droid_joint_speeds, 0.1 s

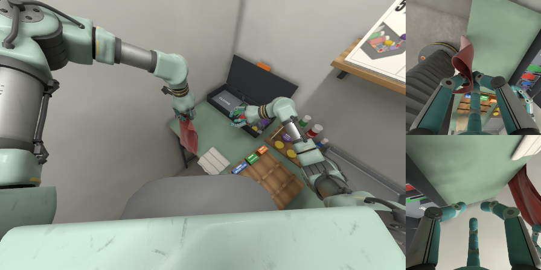R joints 28 32 -19 88 98 -87 -57, 566 -191 918, 33 65 -68, -25 76 60, 32, tips 0 -24 147, 21 12 146, -20 12 147. L joints 107 15 -124 96 121 -64 -96, 509 40 1018, 6 -8 -100, 99 -12 7, 0, tips 0 5 147, 2 -8 147, -9 1 147. Torso joints 469. Base. Head -3 56. Camera 98 -5 1492, 55 -3 -83, -5 -100 0

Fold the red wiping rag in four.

[0.00, 0.00, 0.00, 0.00, 0.00, 0.00, 0.00, 0.77, 0.000, 0.000, 0.000, 0.000, 0.000, 0.000, 0.000, 0.000, 0.000, -0.04, -0.15, -0.01, -0.22, 0.06, -0.02, 0.10, 0.70, 0.000, 0.000, 0.000, 0.000, 0.000, 0.000, 0.000, 0.000, 0.000, 0.000, 0.000, 0.000, 0.00, 0.00, 0.00]
